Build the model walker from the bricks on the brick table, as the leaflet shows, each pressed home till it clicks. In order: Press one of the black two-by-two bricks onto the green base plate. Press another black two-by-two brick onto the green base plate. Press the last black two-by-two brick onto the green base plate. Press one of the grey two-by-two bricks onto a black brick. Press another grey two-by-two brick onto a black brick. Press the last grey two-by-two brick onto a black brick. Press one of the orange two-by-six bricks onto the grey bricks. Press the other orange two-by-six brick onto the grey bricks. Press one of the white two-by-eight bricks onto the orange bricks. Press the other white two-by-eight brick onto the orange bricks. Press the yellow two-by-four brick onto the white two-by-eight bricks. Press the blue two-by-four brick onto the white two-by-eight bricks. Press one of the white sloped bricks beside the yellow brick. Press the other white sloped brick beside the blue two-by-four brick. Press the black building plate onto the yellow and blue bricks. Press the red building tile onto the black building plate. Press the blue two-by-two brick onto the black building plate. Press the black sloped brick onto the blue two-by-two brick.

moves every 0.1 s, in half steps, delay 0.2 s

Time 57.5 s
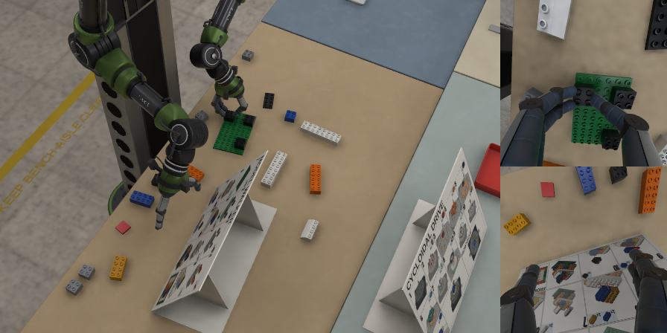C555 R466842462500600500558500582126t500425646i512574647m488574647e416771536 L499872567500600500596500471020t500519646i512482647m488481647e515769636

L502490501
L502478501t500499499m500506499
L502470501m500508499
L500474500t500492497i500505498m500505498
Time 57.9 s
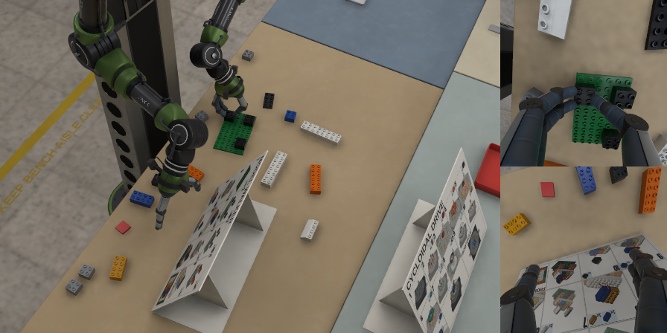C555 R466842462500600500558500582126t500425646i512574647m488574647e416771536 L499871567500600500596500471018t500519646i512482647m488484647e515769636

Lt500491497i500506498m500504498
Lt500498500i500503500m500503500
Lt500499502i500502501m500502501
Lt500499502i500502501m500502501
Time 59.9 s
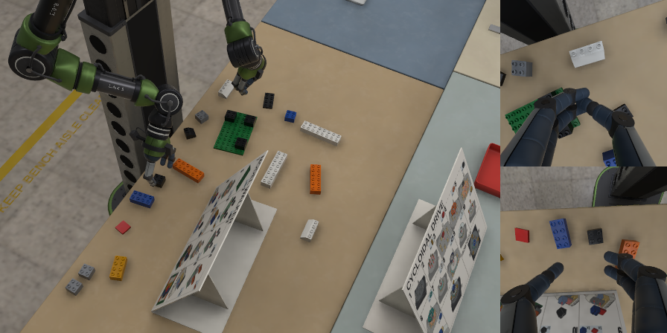C555 R449857500498600494540506591059t500462645i512538647m488538647e384760517 L510864585477597509571511570000t500498641i512500644m488502644e491768641

R491536520t500504500i500495500m500495500 L511502523509468503500
R497524509t500511498i500491499m500491499 L506502515
Rt500495501i500502501m500502501
L501500504
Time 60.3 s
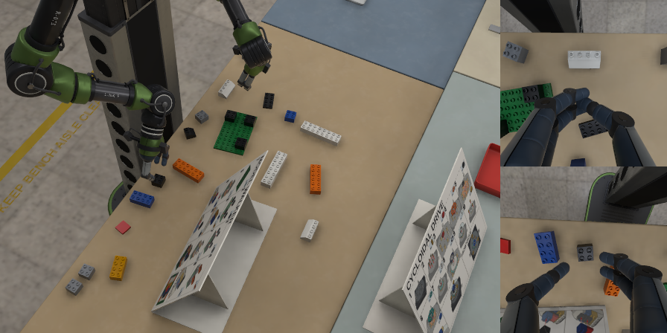C555 R446864505500600499535501594044t500470645i512531646m488531646e384759503 L512865590472596509551507586000t500498641i512500644m488502644e484768637

R499502502
hold
Ri500501500
L500500500500498500500
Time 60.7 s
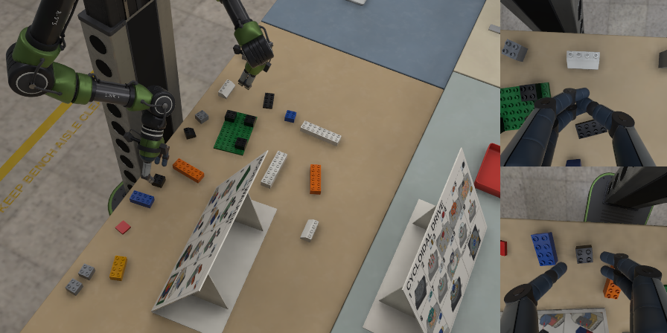C555 R446865506500600500535500594049t500466645i512532647m488532647e385759503 L512865591472596509550506587000t500498641i512500644m488502644e483768636

hold
hold
hold
hold
hold
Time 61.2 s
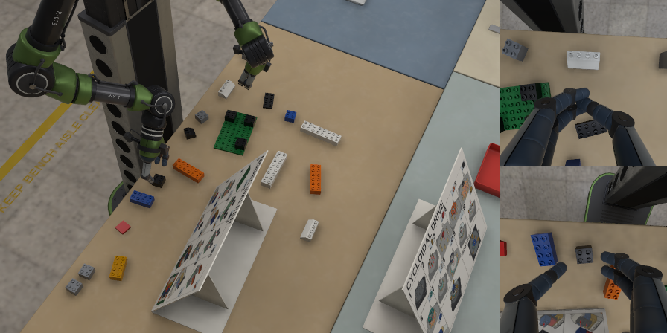C555 R446865506500600500535500594050t500466645i512533647m488533647e385759503 L512865591472596509549506587000t500498641i512500644m488502644e483768636

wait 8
R504518501
R504536501
R506550502
R504550501
R502542501
R500532500
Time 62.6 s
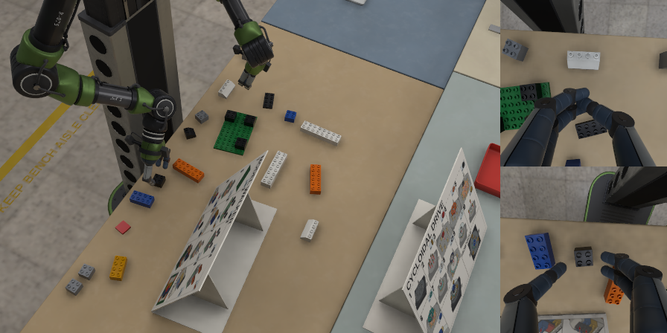C555 R447870506500600500535500594050t500466645i512533647m488533647e387761504 L512865591472596509549506587000t500498641i512500644m488502644e483768636

R500518500
hold
R500502500
hold
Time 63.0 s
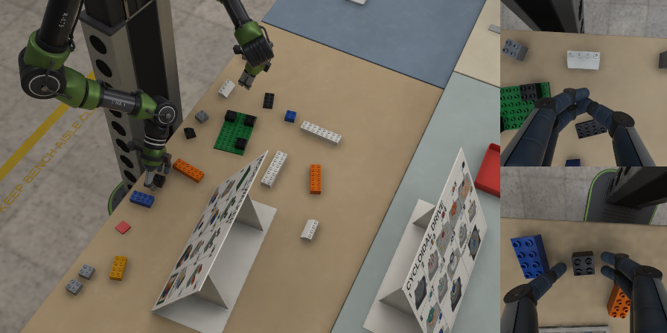C555 R447876506500600500535500594050t500466645i512533647m488533647e391763505 L512865591472596509549506587000t500498641i512500644m488502644e483768636

hold
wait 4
R500502500t500507500i500493500m500492500 L506500513506484502500t500484489i500513492m500513491
Rt500512500i500488500m500488500 L512500527511466506500t500502499i500496499m500496499
Rt500512500i500488500m500488500 L518500546518444508500t500527504i500480502m500478502
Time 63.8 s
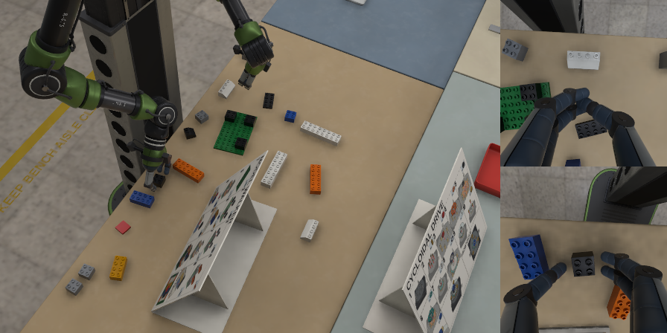C555 R447876506500600500535500594050t500466645i512533647m488533647e391763505 L512865591472596509549506587000t500498641i512500644m488502644e483768636

Rt500512500i500488500m500488500 L521500562523428512500t500533505i500475503m500473503
Rt500502499i500498499m500498499 L523500574526414515500i500477503
Rt500514494i500490496m500489496 L523500582526408517500t500518501i500481501m500480501
R500484500t500526487i500481491m500480491 L519498587523404514500
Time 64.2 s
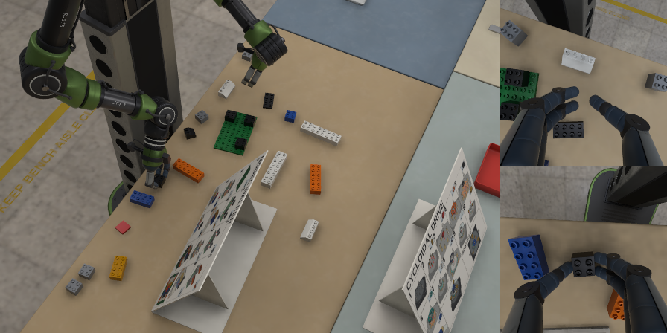C555 R447876506500600500535500594028t500477646i512522647m488522647e391763505 L515865598465593508520499598024t500523645i512481646m488481646e478769629

R502462501t500531484i500476490m500475489 L516494590519404511500
R515448512504484501500t500529485 L509490592516402501500
R540450531510458501500t500529486i500474490m500474489 L500488597515402488500
R568458553516430503500 L490484598517406474500
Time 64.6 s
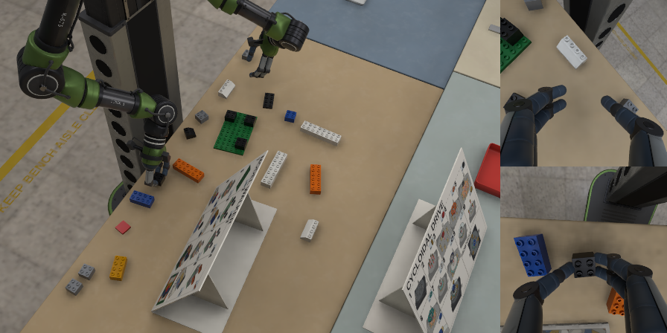C555 R447873506500600500535500594025t500480644i512522646m488522646e390763505 L518864612455589496467488594051t500535645i512466647m488467647e476771612

R594468572518408502500 L482480595524418462500
R608476586518394502500 L480478584528432455500
R617480595515386499500 L478480571532450456500
R620484599510384495500 L480482557530464462500
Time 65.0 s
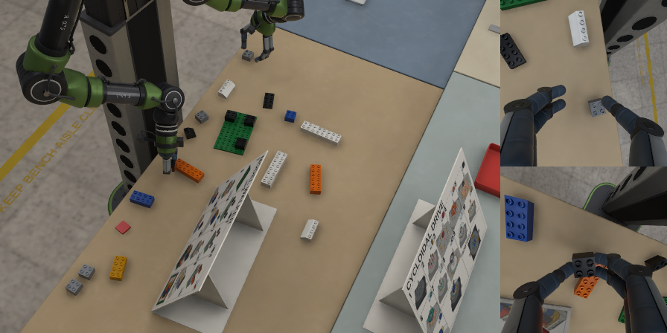C555 R458866514497600507497492600025t500480644i512522646m488522646e391762500 L517862627474595485424489564051t500535645i512466647m488466647e475771598

R622488601506384489500 L486486542525478471500
R616490599500388487500 L490488528518486479500
R604490591494396487500
R587494579491410489500
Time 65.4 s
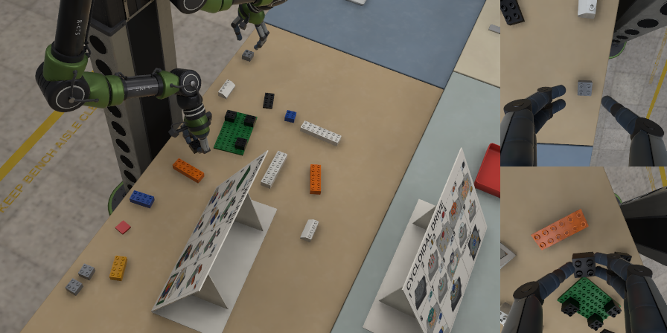C555 R477864530493599510437488577025t500480644i512522646m488522646e403767499 L515859636496600496411498546051t500535645i512466647m488466647e470767585

R566508561491428489500
R545520541494450492500
R524528523498472495500
R510526508499488497500
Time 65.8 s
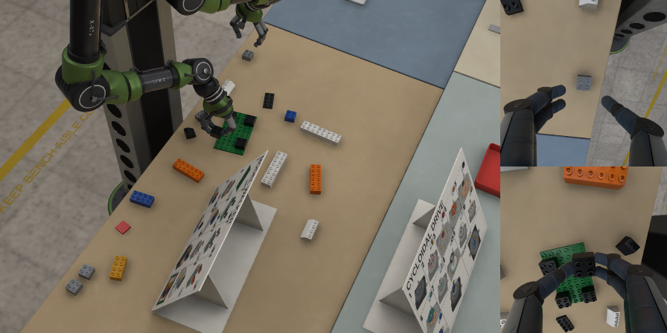C555 R491864543496600502408496538025t500480644i512522646m488522646e413771502 L514859637500600500410500544051t500535645i512466647m488466647e469766582

R501518503
hold
hold
R500500500
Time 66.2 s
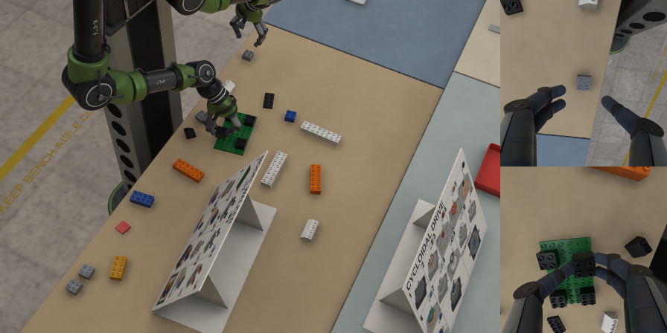C555 R493868544497600501405497530025t500480644i512522646m488522646e416772504 L514859637500600500410500544051t500535645i512466647m488466647e469766582

hold
R500500500
R500508500502498501500
R501516498
R501526498501498503500t500528487i500474489m500473488
R500530500
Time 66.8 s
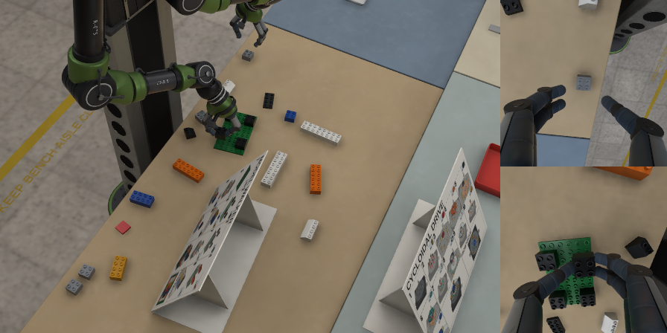C555 R493869544497600501405497530025t500480644i512522646m488522646e416772504 L514859637500600500410500544051t500535645i512466647m488466647e468766582

R500526500
R500520500
R500514500
R500512500
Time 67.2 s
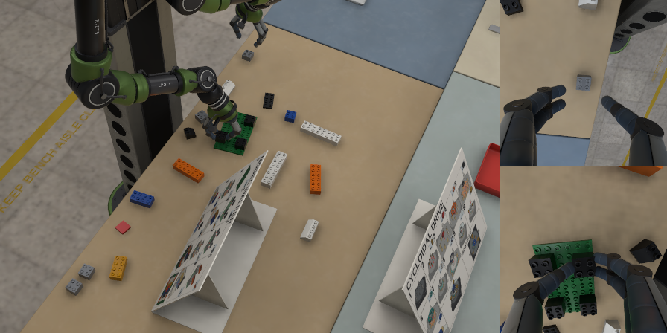C555 R493873544496600502404496529025t500480644i512522646m488522646e418772505 L514859637500600500410500544051t500535645i512466647m488466647e468766582

R499512502
R500516500
R500520500
R498522499
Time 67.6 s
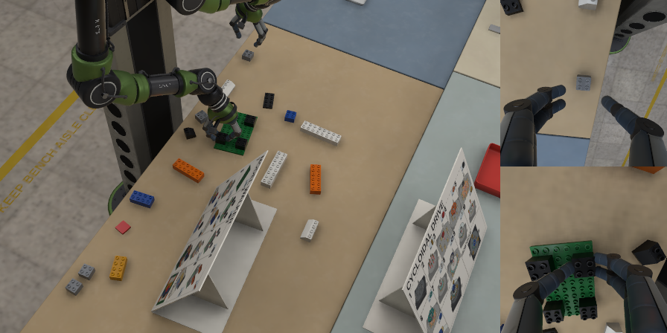C555 R493874544496600502404496529025t500480644i512522646m488521646e419773506 L514859637500600500410500544051t500535645i512466647m488466647e469766582

R498520499t500529486i500475491m500474490
hold
R498512499
R497506501
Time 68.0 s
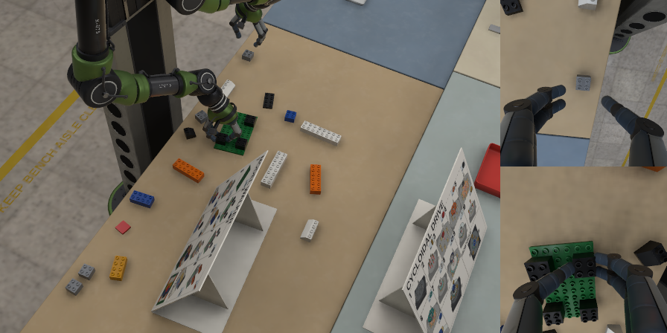C555 R493875544497600501404497529025t500480643i512522646m488522646e419773506 L514859637500600500410500544051t500535645i512466647m488466647e469766582

R497504501
hold
hold
hold
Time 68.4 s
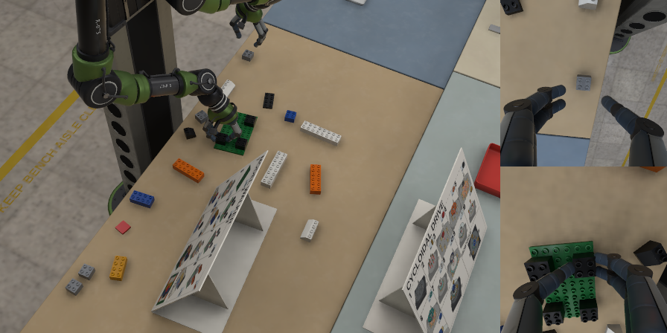C555 R493875544496600501404496529025t500480643i512522646m488522646e419773506 L514859637500600500410500544051t500535645i512466647m488466647e469766582

L499546502
L501586503
L501600503
L501580503
L501552503
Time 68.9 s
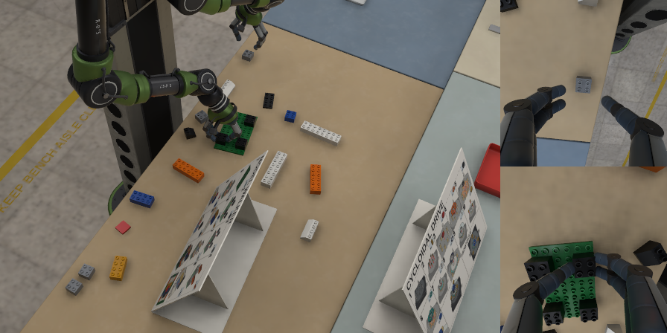C555 R493875544496600501404496529025t500480643i512522646m488522646e419773506 L514864637500600500410500544051t500535645i512466647m488466647e470767584

L500534500
L500518500
L498510499
hold
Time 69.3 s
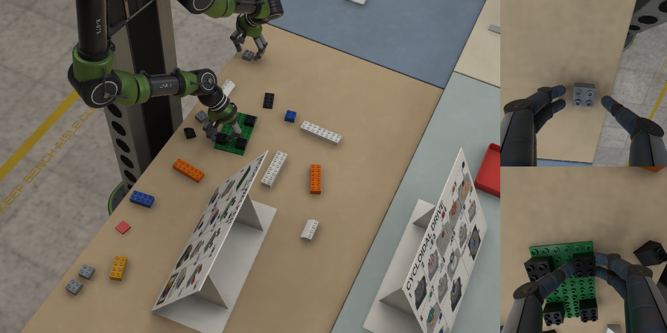C555 R493875544496600501404496529025t500480643i512522646m488522646e419773506 L515875638500600500410500544051t500535645i512466647m488466647e475769587

hold
hold
R498502499t500522490i500480493m500480493 Lt500496500i500504500m500504500
R498498499t500508497i500493498m500493498 L500502500t500488500i500512500m500512500
Rt500499500i500501500m500501500 Lt500488500i500512500m500512500
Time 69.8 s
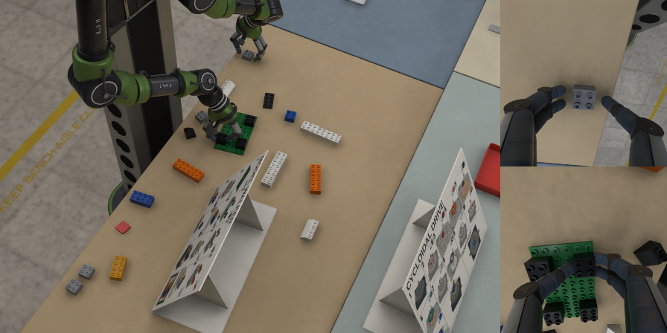C555 R493875544496600501404496529025t500480643i512522646m488522646e419773506 L514877638500600500410500544051t500535645i512466647m488466647e476770588

R498492499t500498500i500502500m500502500 Lt500488500i500512500m500512500
R498472499t500498500i500503500m500503500 Lt500489500i500512500m500512500
R497450497502506501500t500497500i500504500m500504500 L500496500t500492497i500506498m500506498
R489446482507532504500m500503500 L500476500t500480491i500515494m500515494
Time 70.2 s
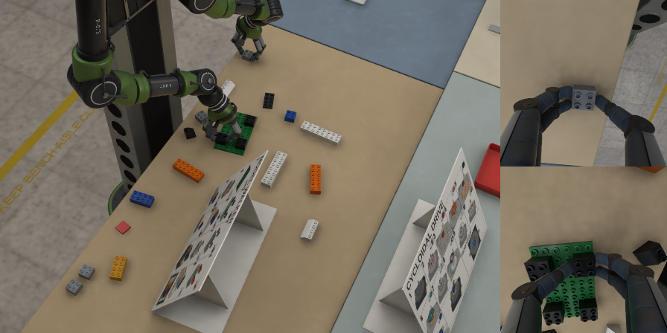C555 R493875544496600501404496529030t500478644i512524646m488524646e419773506 L514877638500600500410500544029t500523646i512477647m488477647e476770588

R479456463513562511500t500496501m500503500 L501454498499502502500t500469483i500523489m500524489
R470474445516590516500t500496501 L510442478490516518500t500469483i500524489m500525489
R465486435515606518500t500496501i500501500 L519444451479536535500t500469484i500527488m500527488
R462492432513612517500t500497501 L530454424472558550500t500470485m500528488
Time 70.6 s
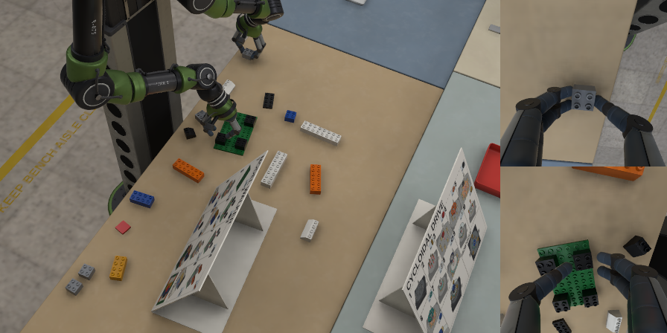C555 R492867542495600505409493542036t500474644i512528646m488528646e414772504 L515874638500600500410500544025t500521645i512478647m488478647e474769587

R459494429509614518500 L537462405468574555500t500471485
R455494427507616517500 L535472392470588549500
R453494427505616516500 L530478383472598539500
R451498426501618515500 L519484384474604521500
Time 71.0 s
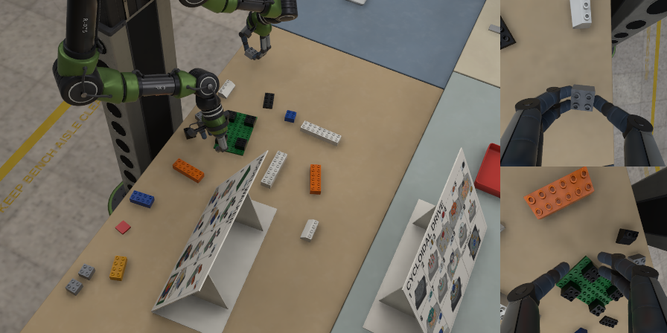C555 R486865531492598519450480584041t500470645i512528646m488529646e409771507 L518866627476597491426488566024t500520644i512478646m488478647e473771598

R450500425499618516500 L509488387473608505500
R450500425495618515500 L500492394468608493500
R449500427492618516500 L496494401464608488500
R448500429490618516500 L494494407462606487500
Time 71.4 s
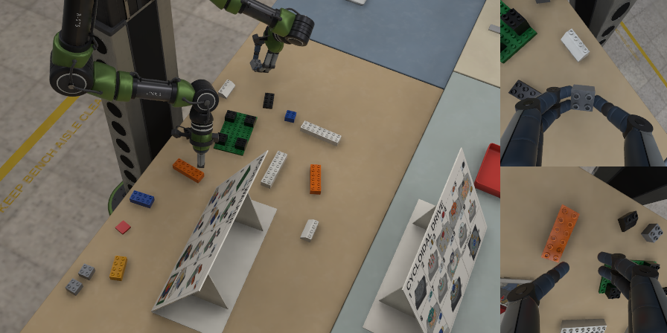C555 R479865519498597524514476596041t500470645i512529646m488529646e404770514 L522862609457590498475491596024t500520644i512478646m488478647e477772612

R448502431488618515500 L490494412463606485500
R448502431487618514500 L489494414463606485500
R448502431486616516500 L488494418463608483500
R448500429484616516500 L486496419465608484500
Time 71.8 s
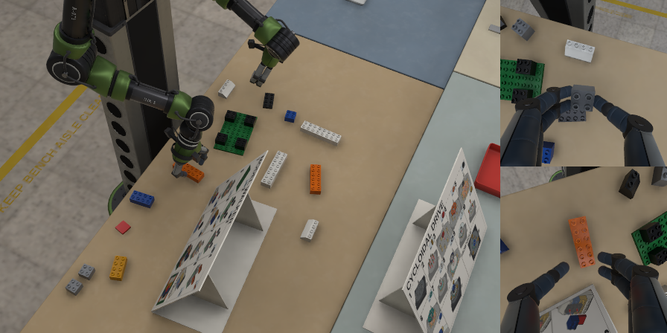C555 R471865507506598519573483567042t500470645i512529646m488529646e404770523 L522861594464593505535508593024t500520644i512478646m488478647e478770626

R448500429484616516500 L483498420467610484500
R449500432484610516500 L482498424472610484500
R452500437485602514500 L483496426475608481500
R456500443487592513500 L484496435477602480500
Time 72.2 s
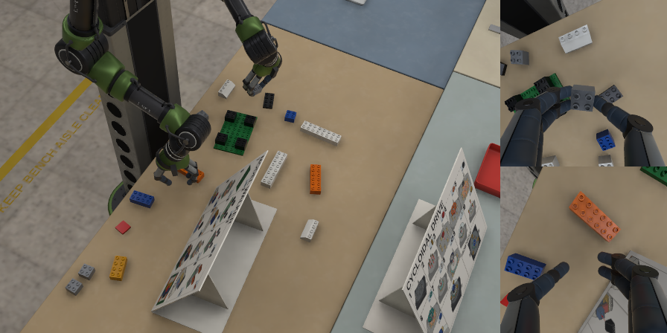C555 R462865495506600507599493508042t500470645i512529646m488529646e409770532 L520861581476597506582517555024t500520644i512478646m488478647e484768638

R461500448488584511500 L485496444481594481500
R465500454490570509500 L486506455485578482500
R470500464491558508500 L486516466490562486500t500471486i500528488
R477500473494542506500 L490528480492538491500
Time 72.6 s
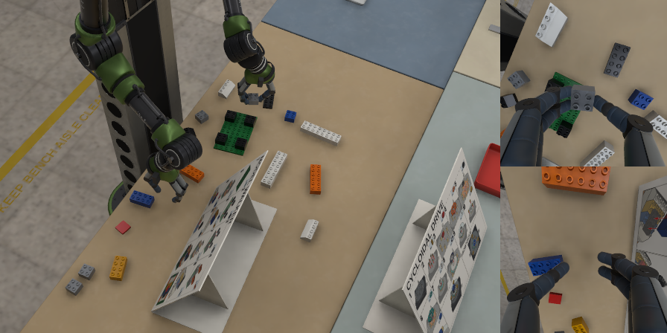C555 R455865485501600498589498455042t500470645i512529646m488529646e417771536 L518860570490599504599510498024t500520644i512478646m488478647e493766645

R483500481494530504500 L495530490
L499522497
R495498496499508502500
R498498499500502500500
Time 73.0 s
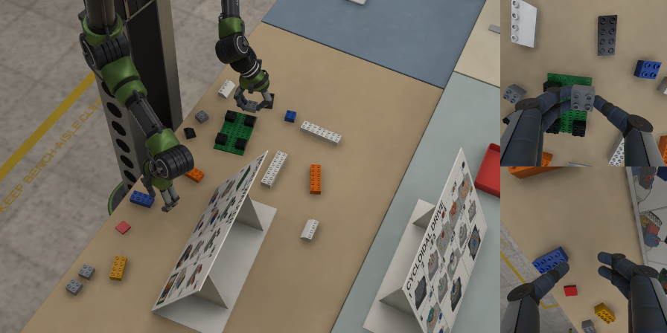C555 R451865480496600494573499432042t500470645i512529646m488529646e422772536 L517864565497600501596503471024t500520644i512478646m488478647e498766645

hold
hold
L498510499501502503500
L498518499501502504500
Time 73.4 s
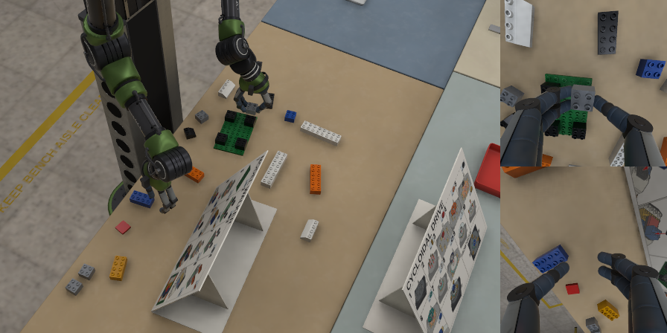C555 R450865480495600494571499430042t500470645i512529646m488529646e422772536 L517865565497600501595503470024t500520644i512478646m488478647e498766645

L501524498
L501522498501500503500
L500518500t500472487m500529487
L500514500
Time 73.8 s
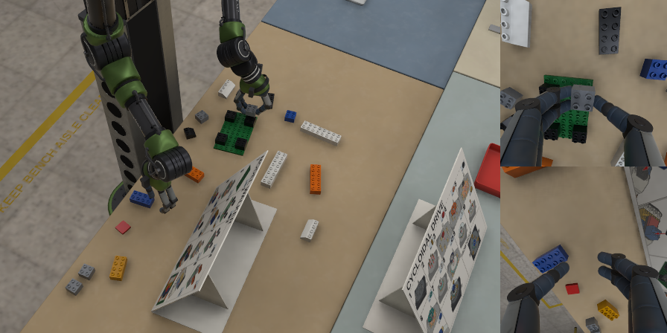C555 R450865480495600494571499430042t500470645i512529646m488529646e422772536 L517868565495600501595505470024t500520644i512478646m488478647e497767644

L499512502
L499510502
L500510500
L500514500
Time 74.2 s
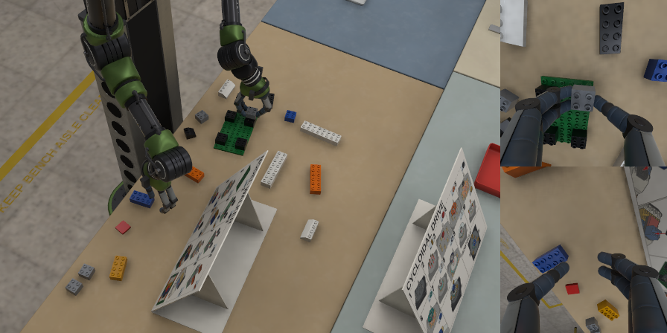C555 R450865480495600494571499430042t500470645i512529646m488529646e422772536 L517870565495600502595506470025t500520644i512478646m488478647e497768642

L500516500
L500516500
hold
Lt500470484i500526489m500526489
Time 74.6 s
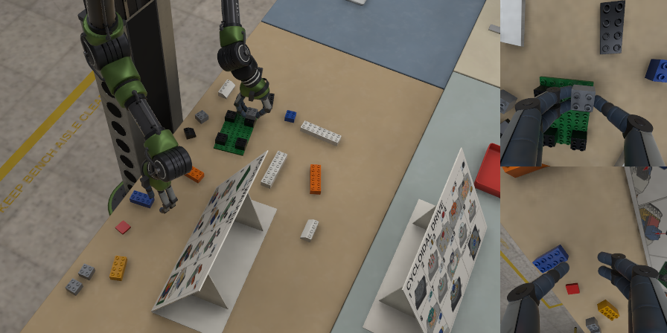C555 R450865480496600494571499430042t500470645i512529646m488529646e422772536 L517871565495600502595505470024t500520644i512478646m488478646e497768642

L499510502
L499506502
L497504501
R500500500
hold
